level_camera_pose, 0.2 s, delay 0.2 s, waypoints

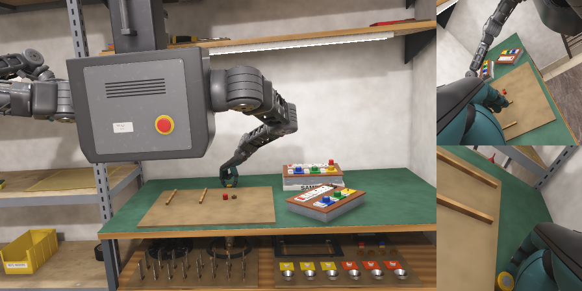R 8 518 1568, 0 100 1, -90 -1 44, 17, tips 15 24 124, 15 69 126, 7 43 74, -10 40 66. L -538 119 1257, -1 100 2, -100 -1 -6, 96, tips 15 12 123, 21 -106 124, 4 -106 125, -13 -107 122. Base. Camera 538, -2 21 98, 100 8 0
R502630642500600501410499544017t500500500i500500500m500500500r500500500 L365530564499600502400499494096t500500500i500500500m500500500r500500500 B500500500

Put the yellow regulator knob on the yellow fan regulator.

R502630642500600501410499544000t501510498i502489497m500500499 Lr500501500
